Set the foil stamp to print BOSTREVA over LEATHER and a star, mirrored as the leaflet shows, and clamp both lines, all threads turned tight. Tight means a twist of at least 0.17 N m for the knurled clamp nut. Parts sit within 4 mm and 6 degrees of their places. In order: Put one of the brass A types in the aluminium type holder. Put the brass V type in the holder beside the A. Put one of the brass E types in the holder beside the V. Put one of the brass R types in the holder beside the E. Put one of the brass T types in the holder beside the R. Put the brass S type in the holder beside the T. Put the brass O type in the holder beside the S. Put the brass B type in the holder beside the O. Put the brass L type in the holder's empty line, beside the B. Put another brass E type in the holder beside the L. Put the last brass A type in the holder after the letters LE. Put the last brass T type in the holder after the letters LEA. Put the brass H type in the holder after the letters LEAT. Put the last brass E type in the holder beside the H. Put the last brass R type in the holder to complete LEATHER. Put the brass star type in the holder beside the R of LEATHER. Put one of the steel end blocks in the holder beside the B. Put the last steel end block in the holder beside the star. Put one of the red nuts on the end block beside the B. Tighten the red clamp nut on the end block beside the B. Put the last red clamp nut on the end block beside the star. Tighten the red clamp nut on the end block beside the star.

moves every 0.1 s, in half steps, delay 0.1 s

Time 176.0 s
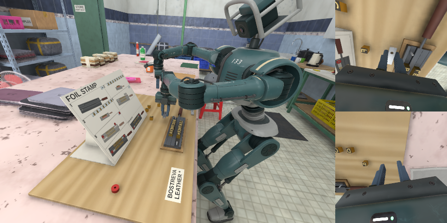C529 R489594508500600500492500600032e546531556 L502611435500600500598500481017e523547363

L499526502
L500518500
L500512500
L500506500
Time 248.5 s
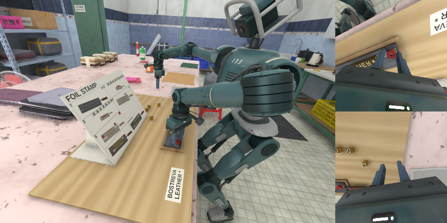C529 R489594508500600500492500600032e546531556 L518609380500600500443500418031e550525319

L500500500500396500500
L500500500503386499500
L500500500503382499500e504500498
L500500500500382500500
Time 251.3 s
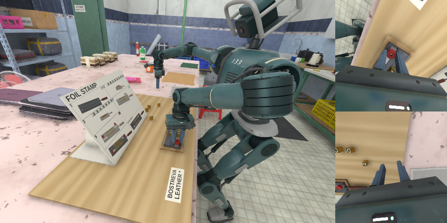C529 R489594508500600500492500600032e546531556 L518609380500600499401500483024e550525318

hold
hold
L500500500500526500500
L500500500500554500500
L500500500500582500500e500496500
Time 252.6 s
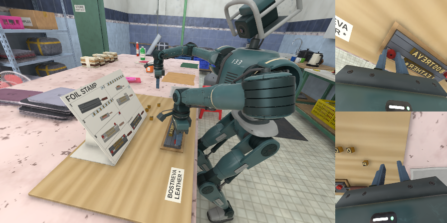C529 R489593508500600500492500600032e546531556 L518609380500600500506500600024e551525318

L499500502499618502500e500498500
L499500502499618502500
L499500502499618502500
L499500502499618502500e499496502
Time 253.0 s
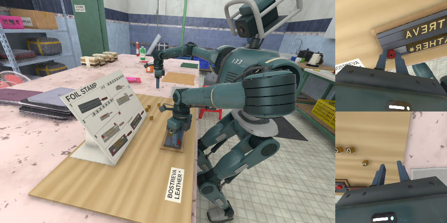C529 R489594508500600500492500600032e546531556 L518609379500600501581500558024e551525318

L499500502499618502500
L499500502500618500500
L499500502500618500500e499498502
L499500502499616502500
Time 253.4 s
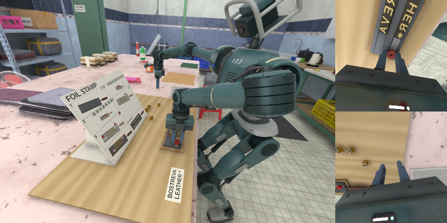C529 R489594508500600500492500600032e546531556 L518609379500600501596500474024e551524318

L499500502499618502500
L499500502500618500500e496500502
L499500502500618500500
L499502502499618502500e498496503
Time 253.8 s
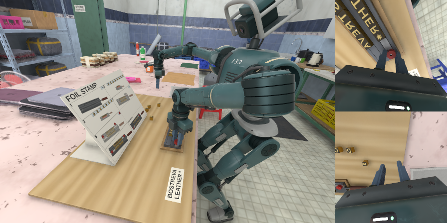C529 R489593508500600500492500600032e546531556 L518609380501600500541500409024e550524319

L500502500499616502500
L500502500500618500500
L500502500500614500500e495500504
L500502500499594502500
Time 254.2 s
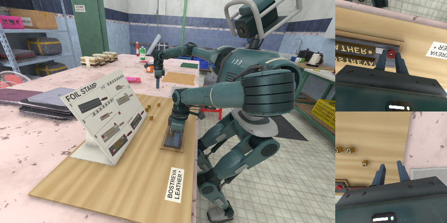C529 R489593508500600500492500600032e546531556 L518609380501600500446501416024e550524319

L500500500499566502500
L500500500500536500500
hold
hold
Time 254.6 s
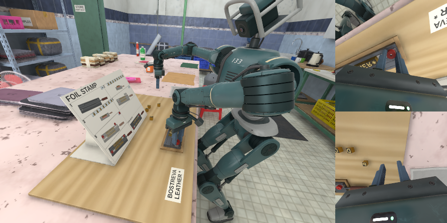C529 R489594508500600500492500600032e546531556 L518609380500600500423500437024e550524319

hold
L500500500500500500510
L500500500500500500508
hold
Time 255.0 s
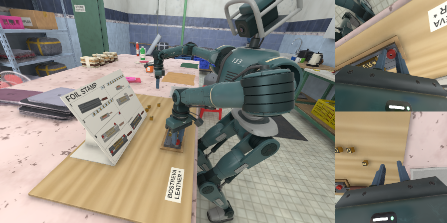C529 R489594508500600500492500600032e546531556 L518609380500600500423500437033e550524319

hold
L500500500500486500500
L500500500500464500500
L500500500500434500500e497498505
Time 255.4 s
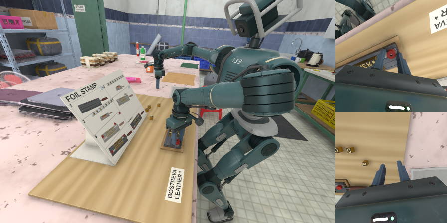C529 R489594508500600500492500600032e546531556 L518609380500600500436500423032e550524319

L500500500500406500500
L500500500501390498500
L500500500501386498500e500500500
L500500500501384498500
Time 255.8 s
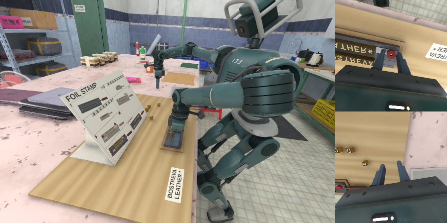C529 R489594508500600500492500600032e546531556 L518609380501600500502500400032e550524319

L499500502500384500500e500498500
L500502500500384500500
L500500500502386501500e504496498
L500500500502384501500
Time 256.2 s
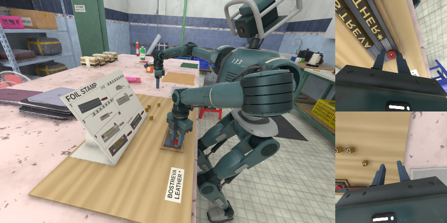C529 R489594508500600500492500600032e546531556 L518609380500600501578500437032e550524319

L500500500501384498500
L500500500501384498500
L500500500502384501500e499498502
L500500500502384501500
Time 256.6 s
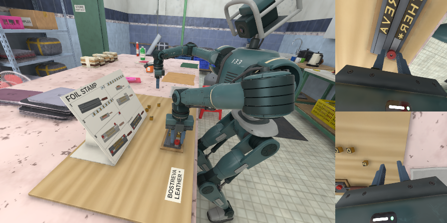C529 R489593508500600500492500600032e546531556 L518609380499600501596500530032e551525318

L500500500501384498500
L500500500501384498500e499502502
L500500500500384500500
L500500500500384500500e500498500
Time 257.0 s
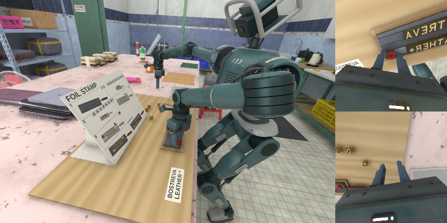C529 R489594508500600500492500600032e546531556 L518609380499600500539500592032e550525318

L500500500502386501500
L500500500502384501500
L500500500501384498500e500496500
L500500500501386498500
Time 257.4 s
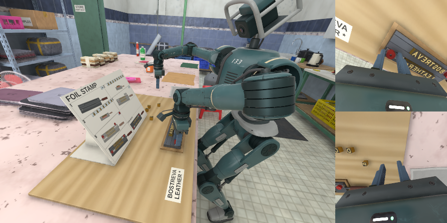C529 R489594508500600500492500600032e546531556 L518609380499600500464499593032e551525318

L500500500500384500500
L500500500501398498500
L500500500501422498500e497500501
L500500500500450500484
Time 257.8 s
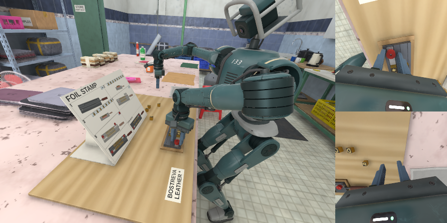C529 R489594508500600500492500600032e546531556 L518609380500600500410500544032e550526318

L500500500500478500500
hold
hold
hold
hold
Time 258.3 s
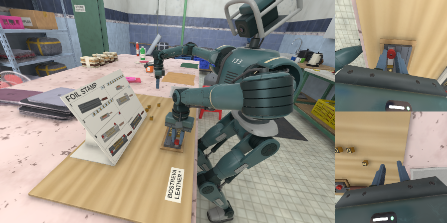C529 R489594508500600500492500600032e546531556 L518609380500600500406500535023e550526318

L500500500499524502490
L500500500499552502500
L500500500500582500500e502496501
L499500502500604500500
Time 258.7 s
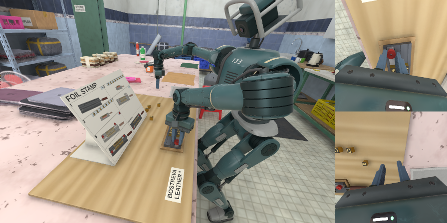C529 R489594508500600500492500600032e546531556 L518609380500600500425500566022e550525318

L499500502499614502500
L499500502499616502500e500496500
L499500502499616502500
L499500502499616502500
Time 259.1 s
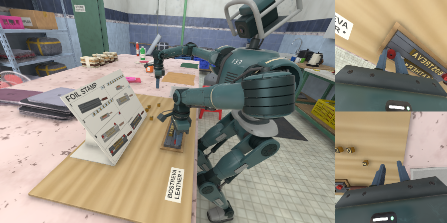C529 R489594508500600500492500600032e546531556 L518609380499600500513500599022e551525318

L499500502499616502500e499498502
L499500502499614502500
L499500502499616502500
L499500502499616502500e499496502
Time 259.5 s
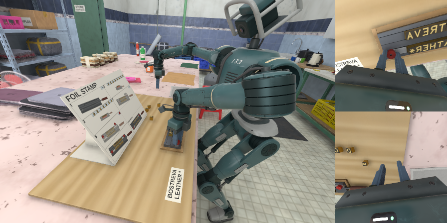C529 R489594508500600500492500600032e546531556 L518609379500600501578500563022e551525318

L499500502499616502500
L499500502499616502500
L499500502499616502500
L499500502499614502500e498494503
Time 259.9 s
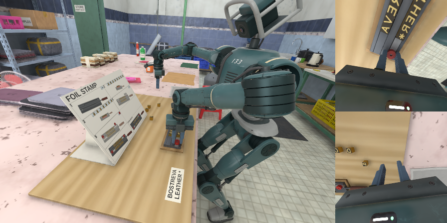C529 R489594508500600500492500600032e546531556 L518609379500600501598500481022e551525318

L499500502499616502500
L499500502500616500500
L499500502500616500500
L499500502499616502500e499494502
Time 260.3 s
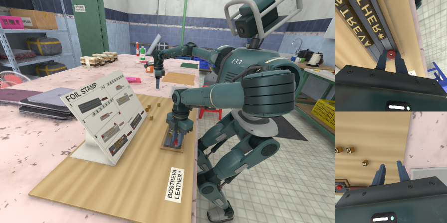C529 R489594508500600500492500600032e546531556 L518609380501600501549500413022e550525318

L500500500499616502500
L500500500499616502500
L500500500497616501500
L500500500497612501500e495496504
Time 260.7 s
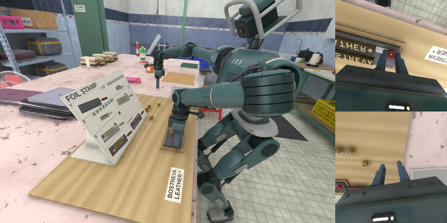C529 R489594508500600500492500600032e546531556 L518609380500600500455500411022e550525319

L500500500499592502500
L500500500499566502500
L500500500499536502500
hold
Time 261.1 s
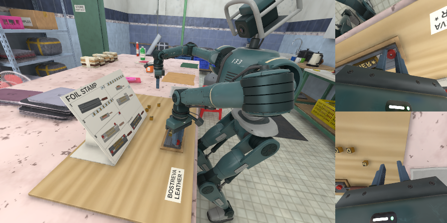C529 R489594508500600500492500600032e546531556 L518609380500600500423500436022e550524319

hold
L500500500500500500510
L500500500500500500509
hold
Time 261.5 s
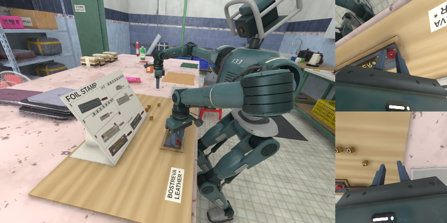C529 R489594508500600500492500600032e546531556 L518609380500600500423500437031e550524319

hold
L500500500500496500500
L500500500500476500500
L500500500500450500500e498496503
L500500500500420500500
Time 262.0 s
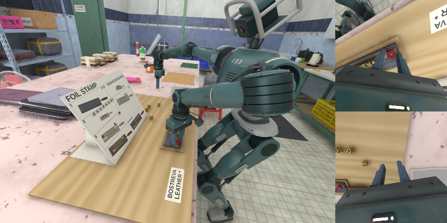C529 R489594508500600500492500600032e546531556 L518609380500600500436500423031e550524319

L500500500500396500500
L500500500501386498500e500500500
L500500500501384498500
L499500502500384500500
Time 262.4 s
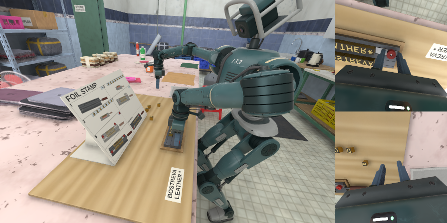C529 R489594508500600500492500600032e546531556 L518609380501600500501500400031e550524319

L500500500502384501500e504500498
L500500500503384499500
L500500500501384498500
L500500500501384498500e500498500
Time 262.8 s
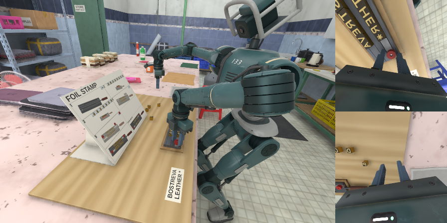C529 R489594508500600500492500600032e546531556 L518609380501600501584500446031e550525318

L500500500500384500500
L500500500500384500500
L500502500502384501500e501500498
L500500500502384501500
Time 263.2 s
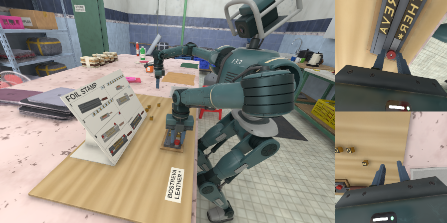C529 R489594508500600500492500600032e546531556 L518610380500600501598500519031e551525318

L500500500501384498500
L500500500501386498500e499500502
L500500500500386500500
L500500500500384500500
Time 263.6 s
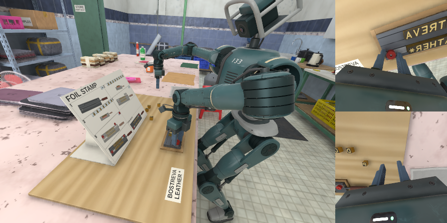C529 R489594508500600500492500600032e546531556 L518610380499600500549500587031e550525318

L500500500502384501500e500500500
L500500500502384501500
L500500500501384498500
L500500500501384498500e500498500
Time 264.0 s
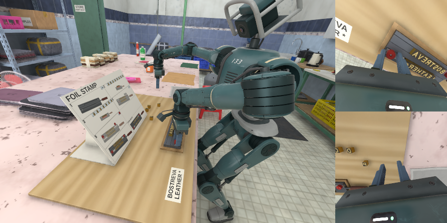C529 R489594508500600500492500600032e546531556 L518610380499600500454500589031e550526318

L500500500501388498500
L500500500500410500500
L500500500500434500484
L500500500500464500500
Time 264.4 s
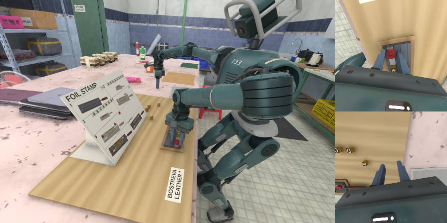C529 R489594508500600500492500600032e546531556 L518610380499600499410500544031e550526318

hold
hold
hold
hold
L500500500500534500500e500494500
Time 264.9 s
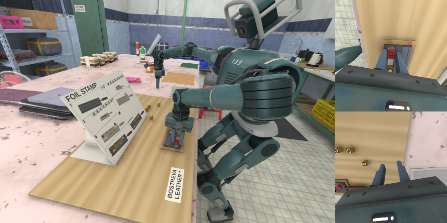C529 R489594508500600500492500600032e546531556 L518610380500600499406500535024e550526318

L500500500500568500500
L500500500500594500500
L499500502500608500500e500496500
L499500502499616502500
